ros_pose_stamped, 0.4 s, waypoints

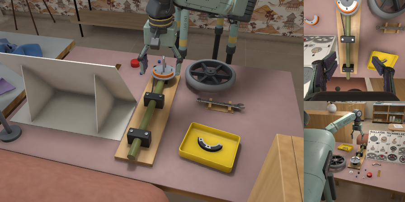R 741 -327 1002, 0 0 -100, 30 95 0, 92. Base. Camera 1403 -389 1459, -75 4 -66, 7 100 -3
pose: {position: {x: 0.7413, y: -0.3267, z: 1.0024}, orientation: {x: 0.152, y: 0.988, z: 0.000, w: 0.002}}
gripper: {position: 0.0925}
base: {forward: 0.0000, left: 0.0000, turn_left: 0.000}

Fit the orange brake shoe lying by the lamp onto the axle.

pose: {position: {x: 0.6460, y: -0.4138, z: 0.9898}, orientation: {x: 0.108, y: 0.994, z: -0.001, w: -0.001}}
base: {forward: -0.0001, left: 0.0000, turn_left: 0.000}
